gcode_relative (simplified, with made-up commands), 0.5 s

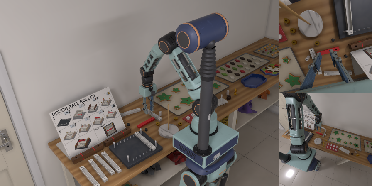R 468 20 127, 0 0 -100, 2 100 0, 36. Base. Camera -760 989 1210, 69 -51 -52, -62 -78 -6

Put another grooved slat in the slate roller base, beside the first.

G91 G1 X55.6 Y-61.9 Z-23.4 A-0.1 B0.0 C1.1 S35.6
